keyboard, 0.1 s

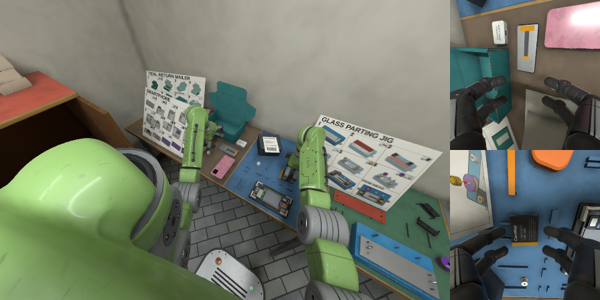R 321 647 396, 0 100 0, -48 0 -88, 58, tips 18 -37 137, 18 37 138, -18 37 137, -18 -37 137. L -54 592 578, 24 90 37, -49 44 -76, 59, tips 18 37 138, 18 -37 138, -18 -38 138, -18 38 138. Base. Camera 691, 0 76 65, 100 0 0

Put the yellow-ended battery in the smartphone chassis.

R> d1 f8 x1
